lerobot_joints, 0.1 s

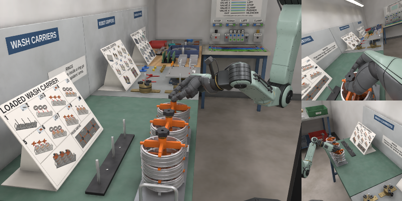R joints -51 1 120 -65 -99 127, 523 186 193, 83 12 -55, 15 -99 2, 20, tips 19 28 149, 21 79 150, 9 54 76, -14 52 68. Torso joints 702. Base. Camera 450 1183 543, 16 -92 -35, -99 -16 -2
{"j1.pos": -51.1, "j2.pos": 1.0, "j3.pos": 119.9, "j4.pos": -65.3, "j5.pos": -98.7, "j6.pos": 127.5, "grip.pos": 17, "thumb_x.pos": 19.5, "thumb_y.pos": 28.0, "thumb_z.pos": 148.7, "index_x.pos": 20.5, "index_y.pos": 79.5, "index_z.pos": 150.1, "middle_x.pos": 8.7, "middle_y.pos": 54.2, "middle_z.pos": 76.1, "ring_x.pos": -13.7, "ring_y.pos": 52.0, "ring_z.pos": 67.6, "t1.pos": 701.5, "forward.pos": 0.0, "left.pos": 0.0, "turn_left.pos": 0.0}

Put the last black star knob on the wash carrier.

{"j1.pos": -50.8, "j2.pos": 0.9, "j3.pos": 120.1, "j4.pos": -64.9, "j5.pos": -98.5, "j6.pos": 126.7, "grip.pos": 17, "thumb_x.pos": 19.6, "thumb_y.pos": 28.4, "thumb_z.pos": 148.6, "index_x.pos": 20.5, "index_y.pos": 80.4, "index_z.pos": 150.1, "middle_x.pos": 8.7, "middle_y.pos": 54.3, "middle_z.pos": 76.0, "ring_x.pos": -13.7, "ring_y.pos": 52.0, "ring_z.pos": 67.5, "t1.pos": 701.5, "forward.pos": -0.2, "left.pos": 0.0, "turn_left.pos": 0.0}
